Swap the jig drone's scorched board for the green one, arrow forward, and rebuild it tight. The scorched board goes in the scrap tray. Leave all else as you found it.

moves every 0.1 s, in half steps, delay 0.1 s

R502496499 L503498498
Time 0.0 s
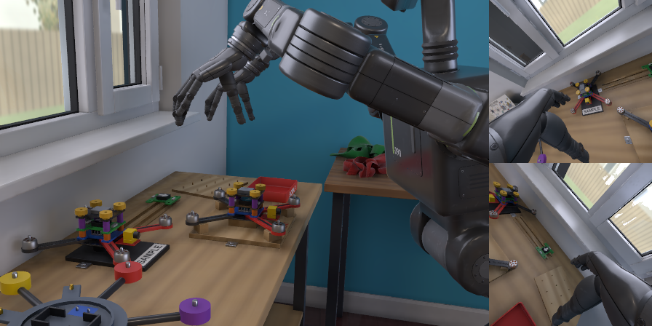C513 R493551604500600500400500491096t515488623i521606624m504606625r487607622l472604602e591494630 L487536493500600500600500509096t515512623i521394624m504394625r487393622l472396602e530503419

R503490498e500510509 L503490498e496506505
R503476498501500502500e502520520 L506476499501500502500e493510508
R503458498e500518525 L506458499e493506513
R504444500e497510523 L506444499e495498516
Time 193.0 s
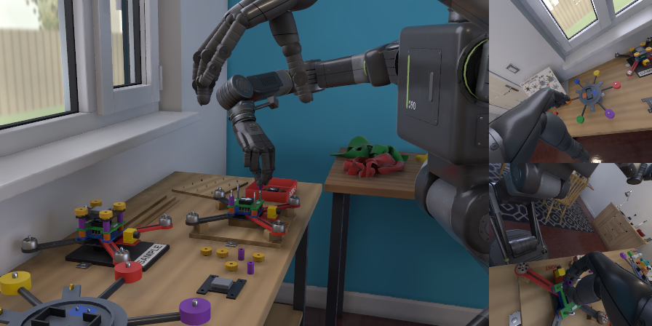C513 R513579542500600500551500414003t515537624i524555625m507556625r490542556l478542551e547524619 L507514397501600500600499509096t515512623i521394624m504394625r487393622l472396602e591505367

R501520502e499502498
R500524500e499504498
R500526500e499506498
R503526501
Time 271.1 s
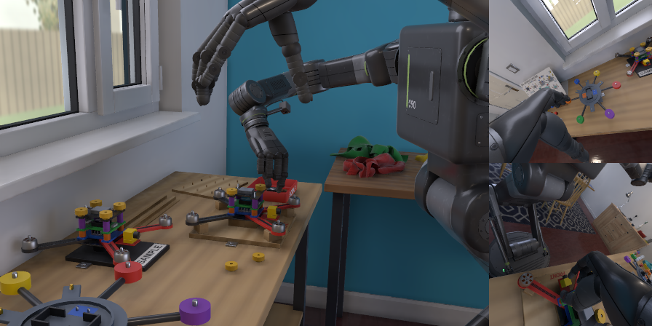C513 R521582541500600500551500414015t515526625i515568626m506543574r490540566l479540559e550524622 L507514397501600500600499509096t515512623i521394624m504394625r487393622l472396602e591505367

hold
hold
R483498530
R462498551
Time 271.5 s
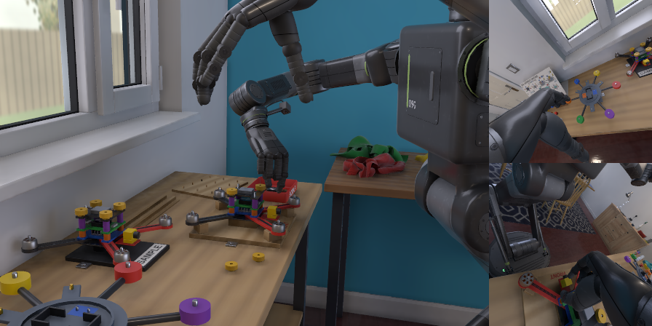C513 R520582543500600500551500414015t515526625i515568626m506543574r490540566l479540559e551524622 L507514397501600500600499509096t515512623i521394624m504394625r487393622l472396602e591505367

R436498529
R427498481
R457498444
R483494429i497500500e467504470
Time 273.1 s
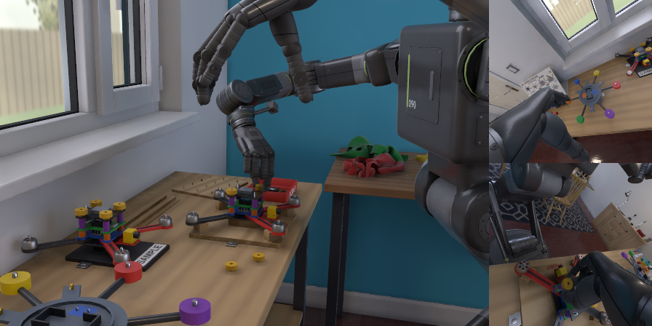C513 R513582542500600500551500414011t515528625i515565626m506543574r490540566l479540559e547524619 L507514397501600500600499509096t515512623i521394624m504394625r487393622l472396602e591505367

Rt501509497i501488496m500500499r500500499l500500499
Rt502519494i503479493m500500497r500500497l500500497
R501498502500504500500t503526490i505473489
R501498502500518500500t503525491m500500497r500500497l500500498
R501498502500536500500i505475490m500500497r500500497l501500498
R501498502500546500500m500500497l501501498
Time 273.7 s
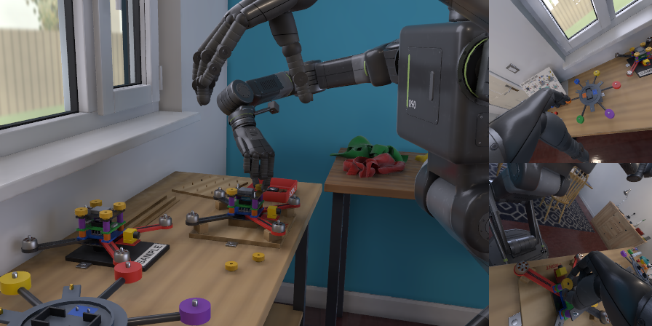C513 R513582542500600500544500410008t514530624i515563625m506544571r490540562l479540556e549524621 L507514397501600500600499509096t515512623i521394624m504394625r487393622l472396602e591505367

R502498503500546500500m500500497r500500497l500501498
R503498501498536501500t506520493i494481492m500500497l500500498
R503498501498524501500t508523492i493479491m500500497r500501497l500500498
R499496498501518502500t509524491i495477490m501500497l500501498
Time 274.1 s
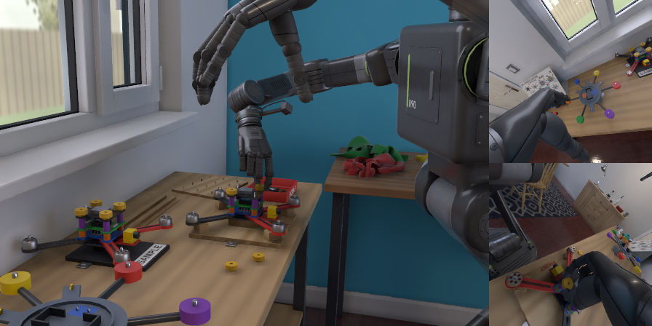C513 R514582543501600500518500402005t513531624i522560625m506544566r490540559l479540553e555523625 L507514397500600500600499509096t515512623i521394624m504394625r487393622l472396602e591505367

R493496499501516502500i498478490
R495498498500516500500t507523491m500501498r500501499l500501499
R495496498499518503500
R488496500499530503500t508524490i501480491m500501499r499501499
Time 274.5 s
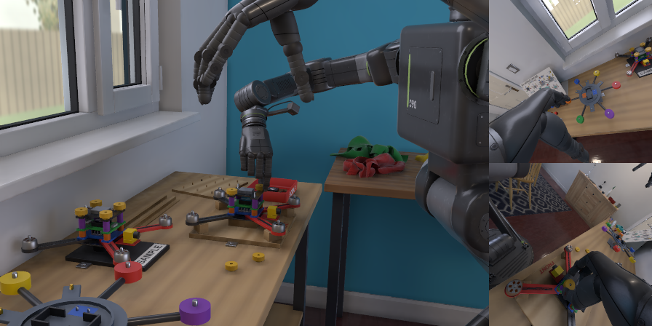C513 R515582542501600500507500400005t515531624i518559625m507544563r490542557l478542552e556523626 L508514397500600500600500509096t515512623i521394624m504394625r487393622l472396602e591505367

R495500503500494500500t502518493r499501499
R494500506t495508497i502483492
Rt494505499i501482492
Rt495506498i501483492
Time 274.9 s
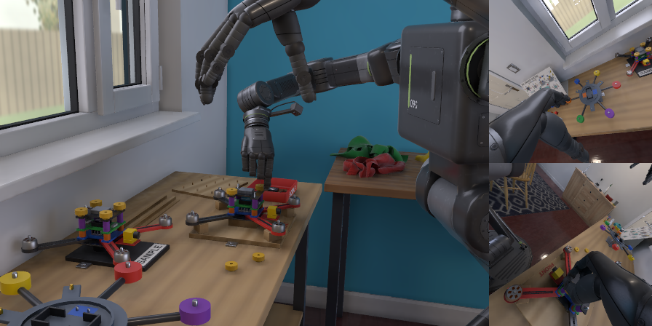C513 R515582541502600500508500400000t524549618i520553623m507545563r490542556l478542551e556523626 L508514396500600500600500509096t515512623i521394624m504394625r487393622l472396602e591505367

hold
R499500503500500500500t495507498i501482492
Rt496507497
Rt496508497i504481492
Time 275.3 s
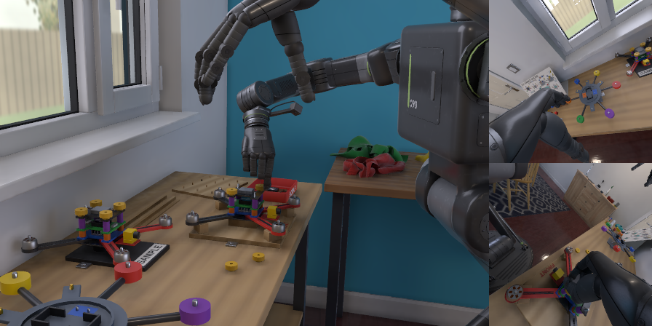C513 R516582541502600500508500400000t522549619i517553623m507545563r490543556l478542551e556523626 L508514396500600500600500509096t515512623i521394624m504394625r487393622l472396602e591505367

Ri504480491
Rt496508497i504482492
R492500509501502502500t495499500i502492496m500500502r500499502l500500501
R490500510501490502500t493484503i499507500m500499504r500499504l501498505
R488500511501454502500t493476504i498516502m499499510r500499506
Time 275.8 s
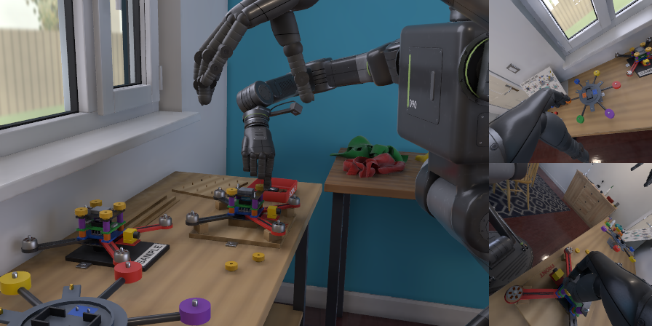C513 R516582541502600500507500400000t522549619i517553624m507545564r490542557l478542552e556523626 L508514396500600500600500509096t515512623i521394624m504394625r487393622l472396602e591505367

R487500510499426503500t492473505i497517503r500499504l500499503
R483500507498432504500t490474505i498512502r500500502l500500502
R486498503499456503500t490481502i499504500m500500502r500500502l500500502
R494496501501478502500t498496501r500500502
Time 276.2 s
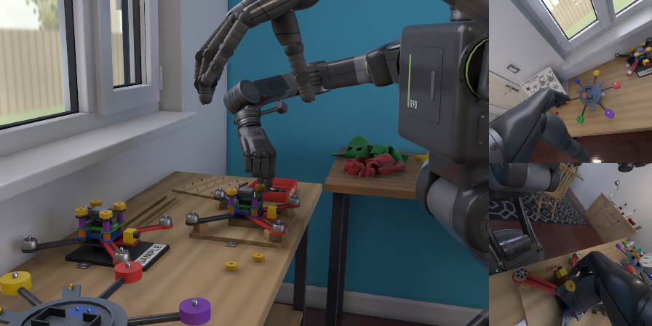C513 R514582543501600500542500409018t516524624i515570626m506544573r490541562l478540556e550525621 L507514397500600500600500509096t515512623i521394624m504394625r487393622l472396602e591505367

Rt501505500i500499500m500500501r500500502l500500502
Rt503507500r500500502
hold
Rt501502500r500499501l501499501
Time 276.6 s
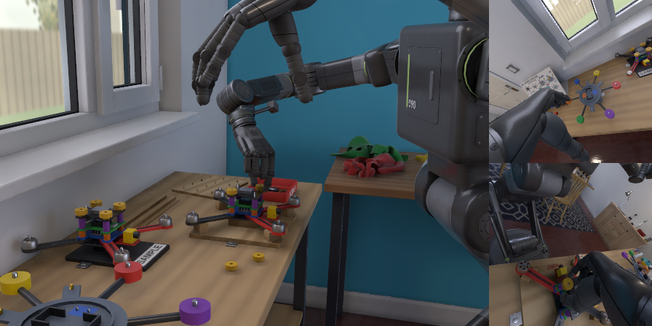C513 R513582543500600500551500414018t515523624i515570626m506544574r490541565l478540559e548526619 L507514397501600500600499509096t515512623i521394624m504394625r487393622l472396602e591505367

hold
Rt500501500
R502500499
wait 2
R501498502
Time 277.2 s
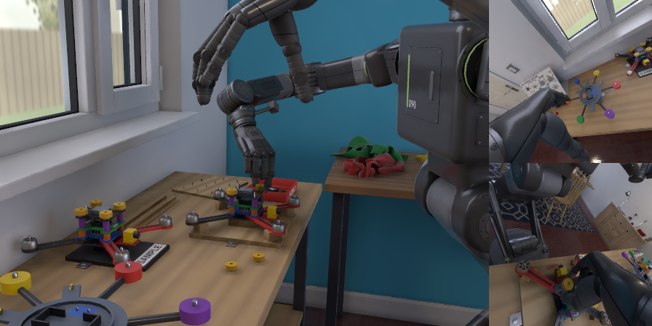C513 R513582542500600500551500414017t515525625i515570626m506544574r490540566l479539560e548526619 L507514397501600500600499509096t515512623i521394624m504394625r487393622l472396602e591505367

hold
Rt500501500i500496500
Rt500505500i500493500
Rt500505500i501492500
Rt500505500
Rt500502500i501494499
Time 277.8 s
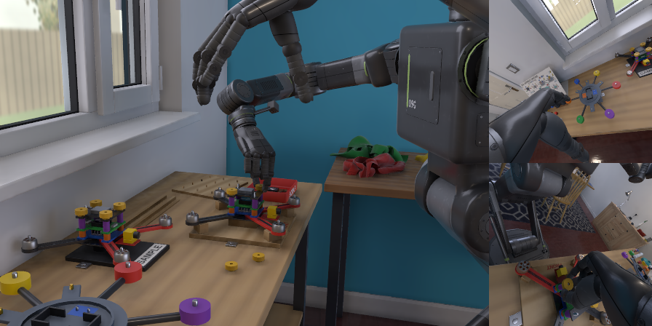C513 R513582542500600500551500414010t515529625i515564627m506544574r490540566l479539559e548526619 L507514397501600500600499509096t515512623i521394624m504394625r487393622l472396602e591505367

Rt501511496i502484495m500500498r500500499l500500498
Rt502521493i504475491m500500497r500500497
Rt502526490i505471488m500500497l501500497
Rt502525491m500500497r500500497
R499498503498514501500t502525491i504471488m500500497r500500497l501501497
R498498501498532501500i505471488m500500497r500500497
R499498503500544500500m500500497r500500497l500500498
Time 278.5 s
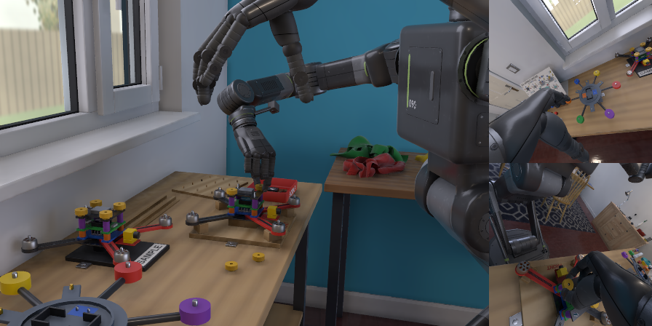C513 R514582542500600500546500411008t516530624i518562626m506544569r490540561l479539555e550526621 L507514397501600500600499509096t515512623i521394624m504394625r487393622l472396602e591505367

R498498501501548502500m500500497r500501497l500500498e528484525
R494498501499550503500
R491498500499550503500t504524491i505473488m500500497r500501498l500501498
R491498500498542501500
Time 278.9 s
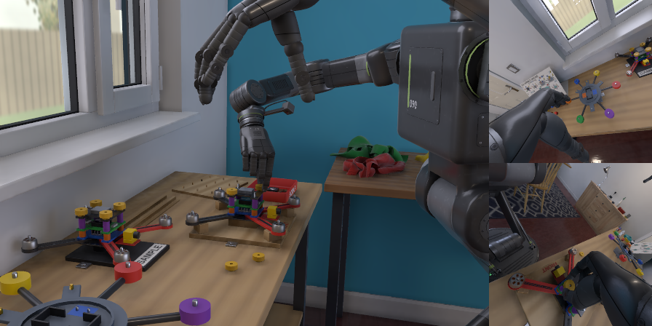C513 R515582542500600500515500401007t513531624i516561626m506544566r490541558l479540553e556523626 L508514397500600500600500509096t515512623i521394624m504394625r487393622l472396602e591505367

R498500501500500500500t507525491i504474489m500501497r500501498
hold
Rt509525490r500501499l500501499
hold
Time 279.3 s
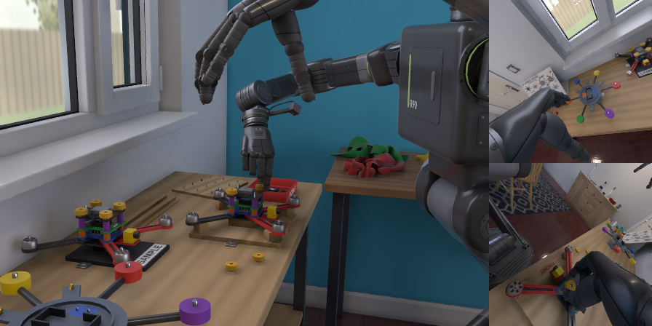C513 R515582542500600500512500401006t513531624i519558626m506545563r490542556l478541552e556523626 L507514397500600500600500509096t515512623i521394624m504394625r487393622l472396602e591505367

hold
R500498500500500500500r499501500
hold
Rt508525490
hold
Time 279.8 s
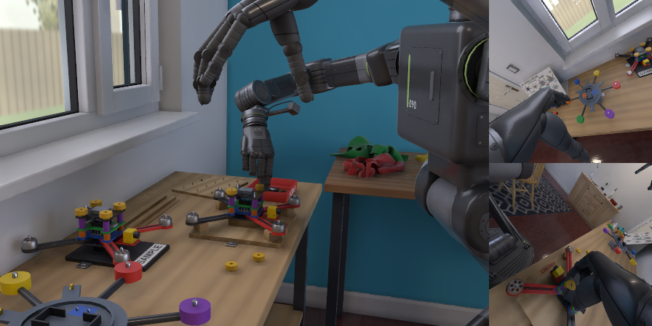C513 R515582543501600500512500401005t514531624i519558626m506545563r490543556l478541551e556523626 L507514397501600500600499509096t515512623i521394624m504394625r487393622l472396602e591505367

hold
R500498500
Rt496513495i502479490
Rt495509497
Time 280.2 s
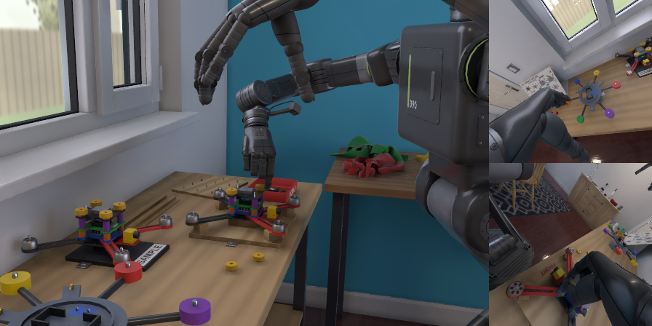C513 R516582542501600500512500401000t523546619i519554624m506545563r490543556l478541551e556523626 L508514396500600500600500509096t515512623i521394624m504394625r487393622l472396602e591505367

Ri503479490
Rt497507496
hold
Rt496504497i503483492m500500501
R488500507501498502500t496492501i501498498m500498503r500499503l500500502
Rt494476504i497516502m500498508r500499504l501498507
